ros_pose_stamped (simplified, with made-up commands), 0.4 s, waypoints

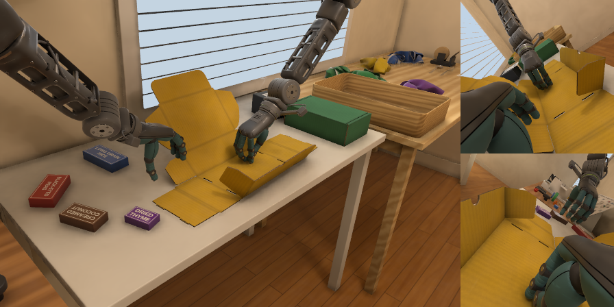R 116 -115 756, 4 18 -98, 13 97 18, 0, tips 12 46 120, 22 45 124, 3 51 124, -12 51 122. L 165 148 821, -2 -25 -97, 0 97 -25, 73, tips 15 -3 124, 21 -91 125, 4 -91 125, -13 -92 121. Base. Camera -450 680 1271, 56 -69 -46, -77 -64 4
right_pose: {position: {x: 0.1157, y: -0.1155, z: 0.7556}, orientation: {x: 0.067, y: 0.993, z: 0.092, w: 0.014}}
right_gripper: {position: 0.0000}
right_thumb: {thumb_x: 0.0115, thumb_y: 0.0461, thumb_z: 0.1202}
right_index: {index_x: 0.0221, index_y: 0.0451, index_z: 0.1239}
right_middle: {middle_x: 0.0027, middle_y: 0.0514, middle_z: 0.1243}
right_ring: {ring_x: -0.0123, ring_y: 0.0512, ring_z: 0.1218}
left_pose: {position: {x: 0.1649, y: 0.1483, z: 0.8214}, orientation: {x: -0.001, y: -0.992, z: 0.124, w: 0.011}}
left_gripper: {position: 0.0731}
left_thumb: {thumb_x: 0.0155, thumb_y: -0.0026, thumb_z: 0.1243}
left_index: {index_x: 0.0214, index_y: -0.0907, index_z: 0.1253}
left_middle: {middle_x: 0.0042, middle_y: -0.0905, middle_z: 0.1254}
left_ring: {ring_x: -0.0129, ring_y: -0.0917, ring_z: 0.1211}
base: {forward: 0.0000, left: 0.0000, turn_left: 0.000}

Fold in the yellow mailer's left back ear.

right_pose: {position: {x: 0.1132, y: -0.1183, z: 0.7494}, orientation: {x: 0.068, y: 0.994, z: 0.087, w: 0.010}}
right_thumb: {thumb_x: 0.0114, thumb_y: 0.0421, thumb_z: 0.1205}
right_index: {index_x: 0.0241, index_y: 0.0491, index_z: 0.1259}
right_middle: {middle_x: 0.0018, middle_y: 0.0519, middle_z: 0.1264}
right_ring: {ring_x: -0.0122, ring_y: 0.0514, ring_z: 0.1218}
left_pose: {position: {x: 0.2426, y: 0.1527, z: 0.7801}, orientation: {x: 0.001, y: -0.988, z: 0.152, w: 0.007}}
left_gripper: {position: 0.0733}
left_thumb: {thumb_x: 0.0154, thumb_y: -0.0019, thumb_z: 0.1244}
left_index: {index_x: 0.0214, index_y: -0.0905, index_z: 0.1253}
left_middle: {middle_x: 0.0042, middle_y: -0.0906, middle_z: 0.1253}
left_ring: {ring_x: -0.0127, ring_y: -0.0923, ring_z: 0.1211}
base: {forward: -0.0001, left: -0.0002, turn_left: 0.000}
